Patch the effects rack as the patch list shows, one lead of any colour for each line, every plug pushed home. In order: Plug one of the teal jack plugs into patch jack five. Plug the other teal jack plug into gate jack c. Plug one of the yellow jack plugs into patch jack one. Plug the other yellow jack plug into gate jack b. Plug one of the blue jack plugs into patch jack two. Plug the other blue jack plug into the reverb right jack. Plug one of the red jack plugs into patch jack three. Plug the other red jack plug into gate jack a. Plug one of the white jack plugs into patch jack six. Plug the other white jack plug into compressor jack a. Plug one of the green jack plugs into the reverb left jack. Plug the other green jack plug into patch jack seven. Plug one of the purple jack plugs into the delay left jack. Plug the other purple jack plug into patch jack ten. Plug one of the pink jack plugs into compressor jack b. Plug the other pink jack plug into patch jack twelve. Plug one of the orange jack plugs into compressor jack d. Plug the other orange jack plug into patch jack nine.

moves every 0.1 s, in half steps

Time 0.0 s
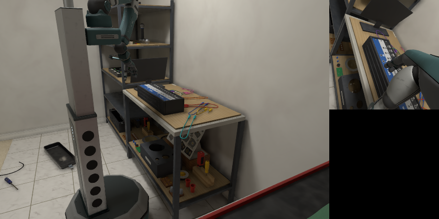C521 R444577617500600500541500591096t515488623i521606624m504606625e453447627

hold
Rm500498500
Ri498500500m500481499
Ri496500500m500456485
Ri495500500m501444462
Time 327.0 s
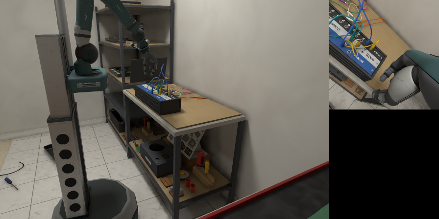C521 R480563578480597490588522542013t515527625i516566626m506544574e410444541

B500500428
R500500498 B500500423
B500500420
B500500417
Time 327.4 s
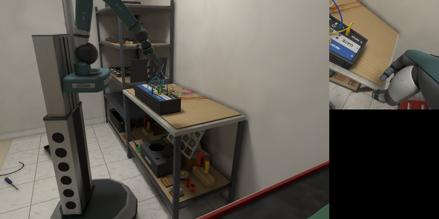C521 R488563557478597495595522521013t515527625i516566626m506544574e411444536

B500500415
B500500412
B500500411
B500500410
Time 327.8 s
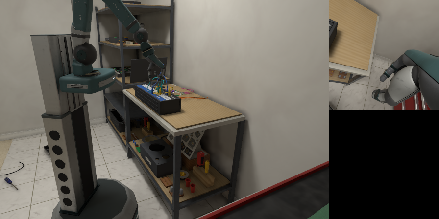C521 R491563531478597501597522497013t515527625i516566626m506544574e411444531

B500500410
B500500410
B500500411
B500500412
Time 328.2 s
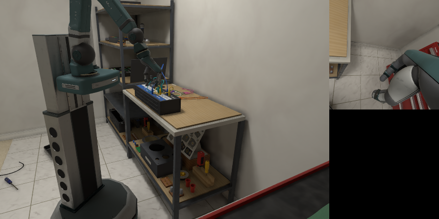C521 R487563505478597506593522472013t515527625i516566626m506544574e410444525

B500500415
B500500417
B500500420
B500500424
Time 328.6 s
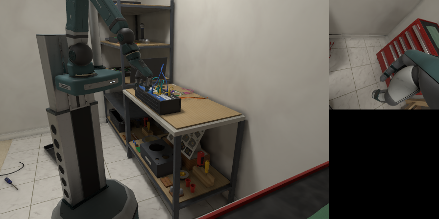C521 R477563483480597511584522451013t515527625i516566626m506544574e407444520

B500500429
B500500433
B500500438
B500500444
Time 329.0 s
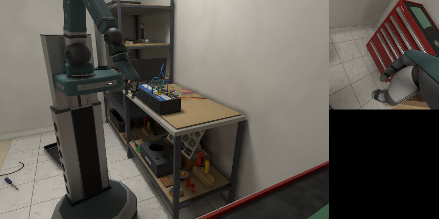C521 R468563468483597514575522438013t515527625i516566626m506544574e404444516

B500500450
R500500500 B500500456
B500500462
B500500469
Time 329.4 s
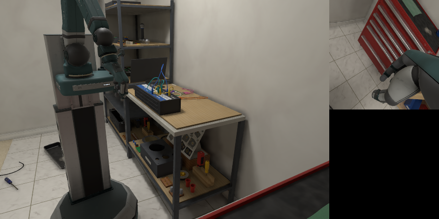C521 R459563458485597516566522429013t515527625i516566626m506544574e402444514

B500500476
R500500500 B500500483
R502500501 B500500490
B501500496
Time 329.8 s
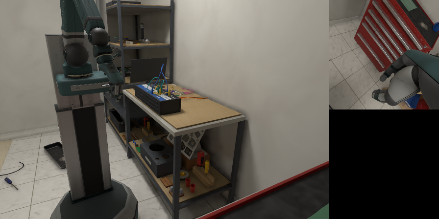C521 R455563455486597517562522425013t515527625i516566626m506544574e401444513

B507500500
B517500501
R501500498 B528500500
B538500500
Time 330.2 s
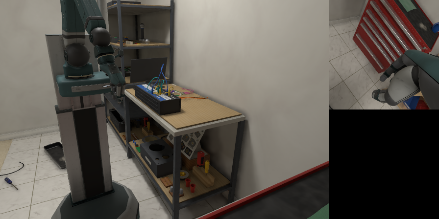C521 R458563448486597517562522425013t515527625i516566626m506544574e404444508

B546500500
B554500500
B561500500
B566500500
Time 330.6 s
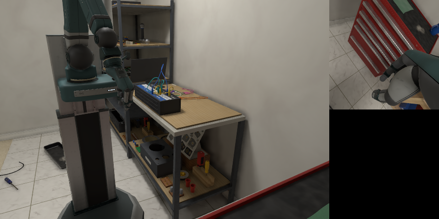C521 R468563431486597517562522425013t515527625i516566626m506544574e414444490

B570500500
B572500499
B573500499
B572500499
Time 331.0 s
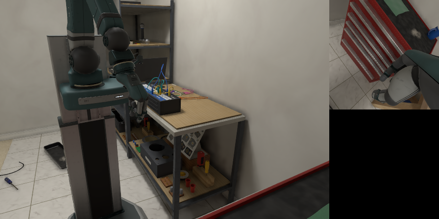C521 R484563402486597517562522425013t515527625i516566626m506544574e428444464

B569500499
B565500500
B560500500
B553500500
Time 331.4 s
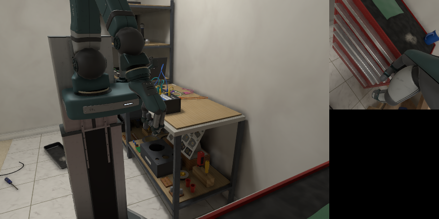C521 R495563382486597517562523425013t515527625i516566626m506544574e441444440

B545500499
B535500500
B526500500
B515500500
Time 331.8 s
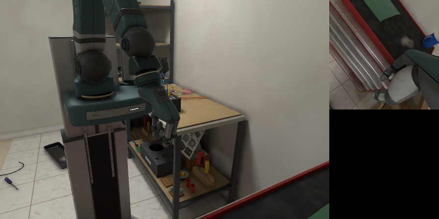C521 R503563367486597517562523425013t515527625i516566626m506544574e449444427

B507500500
B502500504
B502500510
B505500517
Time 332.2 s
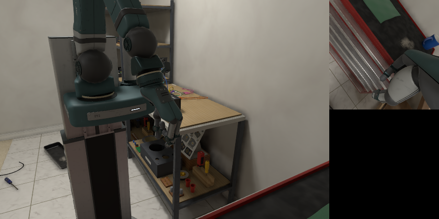C521 R505563367486597517563522426013t515527625i516566626m506544574e450444425

B508500524
B510500531
B512500537
B513500542
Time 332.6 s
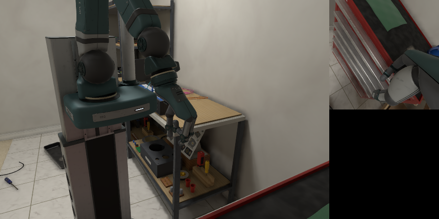C521 R514563370484597516570522432013t515527625i516566626m506544574e454444423

R502500501 B515500548
B517501554
B519501560
B521501565
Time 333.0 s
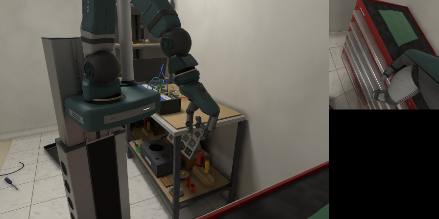C521 R529563377482597513580522444013t515527625i516566626m506544574e461444420

B522501568
B524501573
B524502577
B526502581
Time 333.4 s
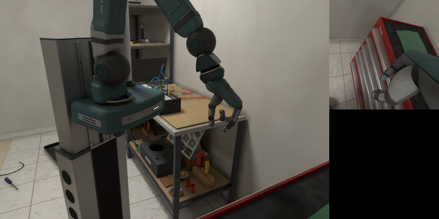C521 R547563390479597509590522462013t515527625i516566626m506544574e471444418

B526502583
B528502585
R501500501 B528502589
B529503590
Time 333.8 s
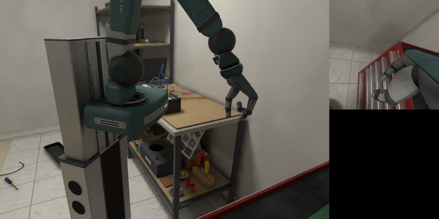C521 R564563409478597504596522485013t515527625i516566626m506544574e483444418

B529503591
B529503590
B529503590
B529503590
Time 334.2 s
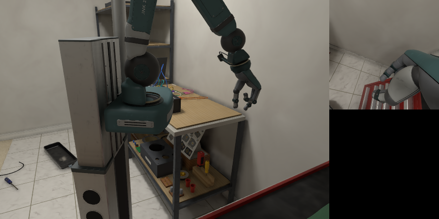C521 R576563434478597498597522510013t515527625i516566626m506544574e496444421

B529503588
B528503586
B527503584
B527503582
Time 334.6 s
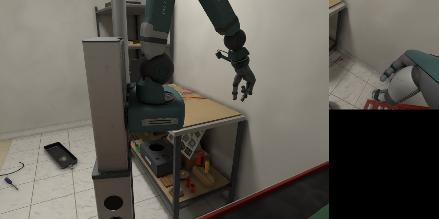C521 R581563460479597492591522534013t515527625i516566626m506544574e507444427

B526502579
B525502576
B523502573
R498500500 B522502570
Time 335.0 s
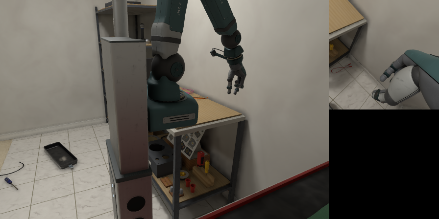C521 R581563480481597488583523551013t515527625i516566626m506544574e515444435

B521502565
B520502560
B518502554
R500500500 B515502549
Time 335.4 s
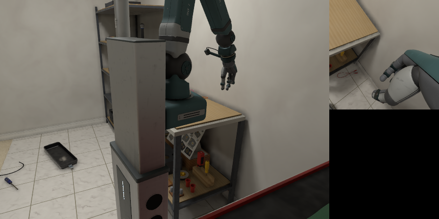C521 R577563498483597485573523565013t515527625i516566626m506544574e521444442

B513501544
B512501538
B511501533
B508501526
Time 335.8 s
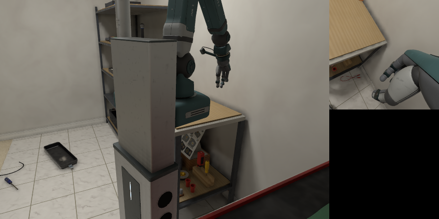C521 R573563509485597483565522572013t515527625i516566626m506544574e523444447

R501500498 B506501520
B504501514
hold
hold
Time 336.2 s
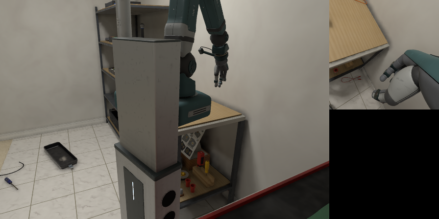C521 R572563512486597483562522575013t515527625i516566626m506544574e524444449

hold
hold
hold
B500500500
Rt500497501i499504501
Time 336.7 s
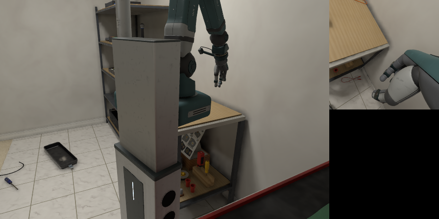C521 R572563512486597483562522575013t515527625i516566626m506544574e524444449

Rt500487502i499516502
Rt500473501i499529500
Rt500466498i500533497
Rt501472496i501524496
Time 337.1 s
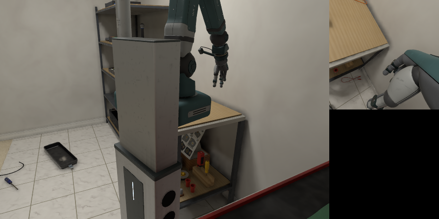C521 R572563512486597483562522575049t515504626i514593627m506544574e524444449

Ri501513497
Rt500493498
hold
hold
hold
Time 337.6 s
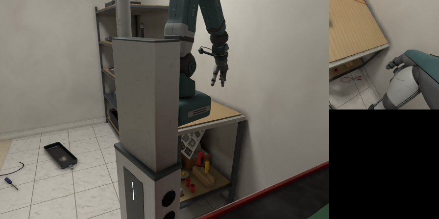C521 R572563512486597483562522575072t515487623i515606623m506544574e524444449

R533528510502502496500t500509502i500492502
R567558518502502492500t501516501i500482498
R587576523503502490500t500517498
R590576525503502490500t500512494i500487490
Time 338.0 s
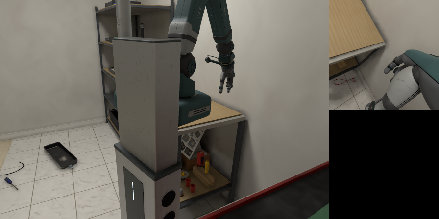C521 R585574516490598484564518574047t515504623i515588622m506544574e535447459

R588574521504500488500t500511487i501487484
R589576522502500487500t501510485i501489487
R589580524502498487500t501512488i501490492
R587582523502498487500t501513493i501491498
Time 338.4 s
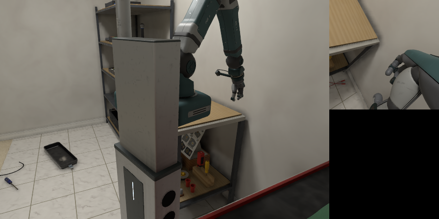C521 R600588521496599485565514575029t516515609i516575608m506544574e552457473

R580586524502496487500i501495500
R574592526502494487500t500504499i500495500
R567598527502492487500i500497500
R560600528502492487500
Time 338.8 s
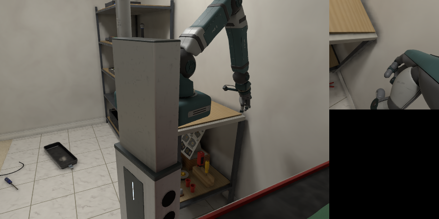C521 R616607527504599486563508577017t517524606i517568608m506544574e568473484

R553602529502492487500t500502500
R546604529502490487500t501500500i500499500
R538608530502490487500t501505499i501494498m500500498
R532608530502490487500t500501500i500498500m500499500
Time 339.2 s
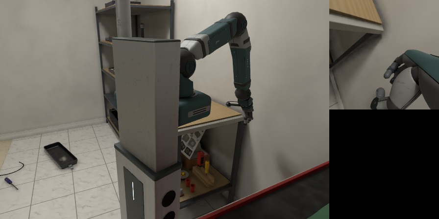C521 R626630533514598487558503582013t517526606i518565607m506544573e578493492

R530606529501490489500t500506499i501495498m500500498
R529604528501490489500t500500501i499503501m500500501
R528604530501490489500
R528602530501490489500m500500502
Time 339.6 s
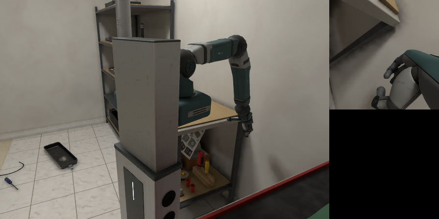C521 R633652539522597488552499585013t517527606i517566607m506543574e583516496

R528598530501490489500t500499500
R525592526501492489500i500501500
R514560516502494492500
R505524507
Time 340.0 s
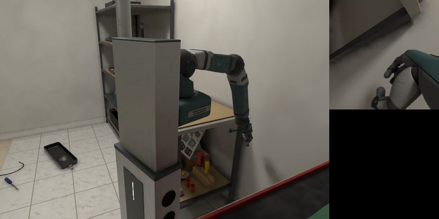C521 R637667544528595489548496588014t517527606i517567608m506543574e583536497

hold
R500500500500500500500
hold
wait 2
R500502500
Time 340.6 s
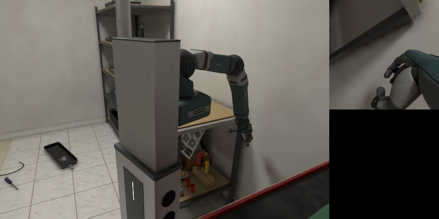C521 R637667544528595489548496588014t517527606i517567608m506543574e583537497

R500510500e500508500
R500518500
R498524499e500522500
R500528500e500528500
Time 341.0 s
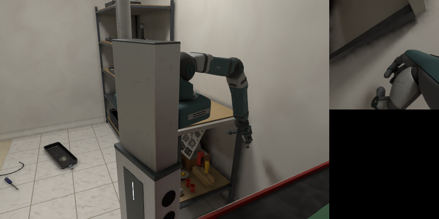C521 R637671544528595489548496588014t517527606i517567608m506543574e583540497

R500536500e500536500
R502540501e500540500
R500548500e500548500
R498554499e500554500
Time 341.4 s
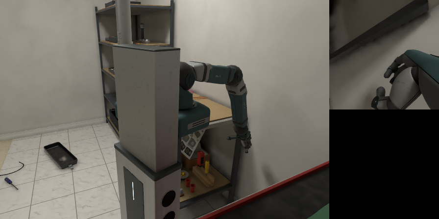C521 R637680544528595489548496588014t517527606i517567608m506543574e583549497

R500554500e500554500
R500552500e500554500
R500548500e500548500
R500546500e500546500
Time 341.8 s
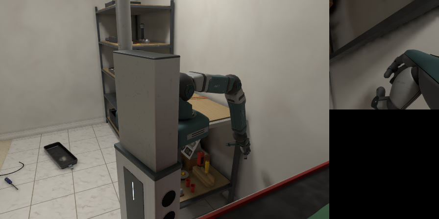C521 R637691544528595489548496588014t517527606i517567608m506543574e583560497

R500544500e500546500
R500542500e500544500
R500536500e500536500
R500536500e500536500
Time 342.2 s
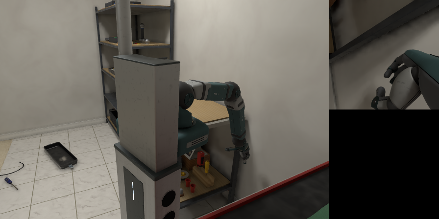C521 R637699544528595489548496588014t517527606i517567608m506543574e583568497

R500538500e500538500
R500540500e500540500
R500540500e500540500
R500540500e500540500
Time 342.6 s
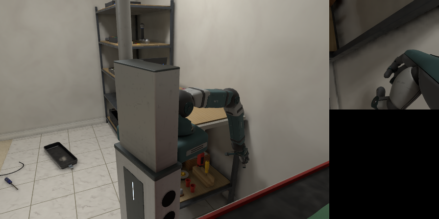C521 R637707544528595489548496588014t517527606i517567608m506543574e582577497

R500542500e500542500
R500542500e500542500
R500542500e500542500
R500540500e500540500
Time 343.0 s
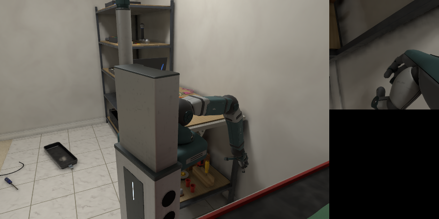C521 R637716544528595489548496588014t517527606i517567608m506543574e582585497

R500542500e500542500
R500542500e500542500
R500542500e500542500
R500540500e500540500
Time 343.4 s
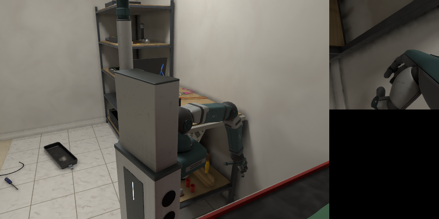C521 R637724544528595489548496588014t517527606i517567608m506543574e582594497

R500540500e500540500
R500540500e500540500
R500540500e500540500
R500540500e500540500
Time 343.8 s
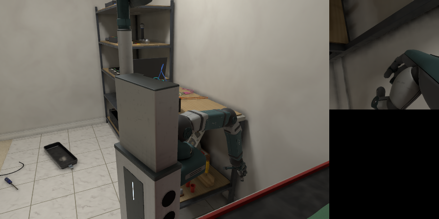C521 R637733544528595489548496588014t517527606i517567608m506543574e582602497

R500540500e500540500
R500542500e500542500
R500544500e500544500
R500544500e500544500
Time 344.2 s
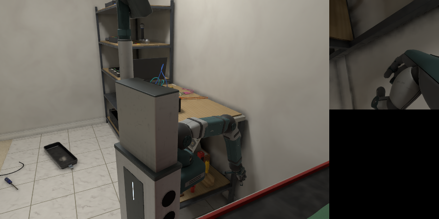C521 R637742544528595489548496588014t517527606i517567608m506543574e582611497

R500542500e500542500
R500540500e500540500
R500542500e500542500
R500542500e500542500
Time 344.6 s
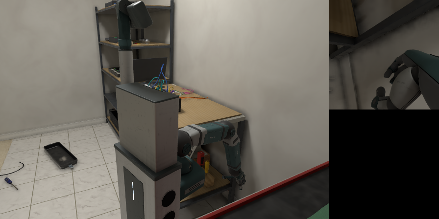C521 R637750544528595489548496588014t517527606i517567608m506543574e583620497

R500542500e500542500
R500542500e500542500
R500542500e500542500
R500542500e500542500
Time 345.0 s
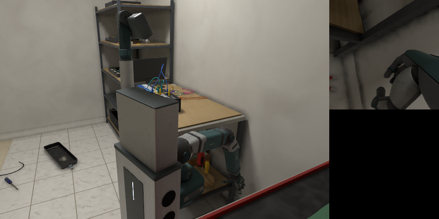C521 R637759544528595489548496588014t517527606i517567608m506543574e583628497

R500540500e500538500
R500534500e502534501
R500526500e502526501
R500518500
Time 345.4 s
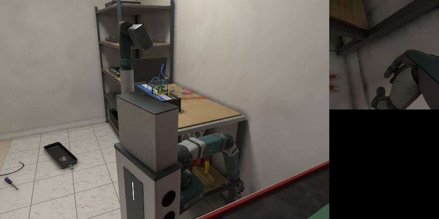C521 R637765544528595489548496588014t517527606i517567608m506543574e583635497

R500514500e500514500
hold
hold
hold
